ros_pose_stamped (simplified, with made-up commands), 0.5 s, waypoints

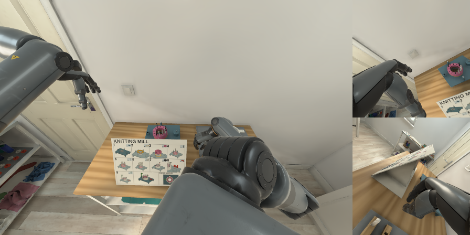R 197 -516 942, 3 1 -100, 86 51 3, 1, tips 24 35 124, 25 59 124, 6 44 75, -13 41 67. L 603 -233 1331, 0 1 -100, -65 76 0, 96, tips 17 13 122, 29 -106 123, 6 -107 125, -18 -107 121. Base. Head -58 42. Camera 94 -71 1587, 39 -63 -67, -85 -53 0
right_pose: {position: {x: 0.1966, y: -0.5156, z: 0.9416}, orientation: {x: 0.495, y: 0.869, z: 0.013, w: 0.012}}
right_gripper: {position: 0.0005}
right_thumb: {thumb_x: 0.0243, thumb_y: 0.0345, thumb_z: 0.1241}
right_index: {index_x: 0.0246, index_y: 0.0589, index_z: 0.1242}
right_middle: {middle_x: 0.0056, middle_y: 0.0442, middle_z: 0.0751}
right_ring: {ring_x: -0.0131, ring_y: 0.0405, ring_z: 0.0668}
left_pose: {position: {x: 0.6033, y: -0.2326, z: 1.3305}, orientation: {x: -0.345, y: 0.939, z: 0.002, w: 0.003}}
left_gripper: {position: 0.0960}
left_thumb: {thumb_x: 0.0169, thumb_y: 0.0127, thumb_z: 0.1220}
left_index: {index_x: 0.0291, index_y: -0.1060, index_z: 0.1235}
left_middle: {middle_x: 0.0056, middle_y: -0.1069, middle_z: 0.1246}
left_ring: {ring_x: -0.0180, ring_y: -0.1070, ring_z: 0.1210}
base: {forward: 0.0000, left: 0.0000, turn_left: 0.000}
head: {pan: -1.013, tilt: 0.735}

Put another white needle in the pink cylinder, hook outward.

right_pose: {position: {x: 0.0958, y: -0.5259, z: 0.9173}, orientation: {x: 0.499, y: 0.866, z: 0.001, w: 0.003}}
right_gripper: {position: 0.0007}
right_thumb: {thumb_x: 0.0246, thumb_y: 0.0347, thumb_z: 0.1236}
right_index: {index_x: 0.0247, index_y: 0.0586, index_z: 0.1239}
right_middle: {middle_x: 0.0056, middle_y: 0.0443, middle_z: 0.0751}
right_ring: {ring_x: -0.0131, ring_y: 0.0405, ring_z: 0.0660}
left_pose: {position: {x: 0.6038, y: -0.2327, z: 1.3303}, orientation: {x: -0.345, y: 0.939, z: 0.002, w: 0.003}}
base: {forward: -0.0001, left: 0.0000, turn_left: 0.000}
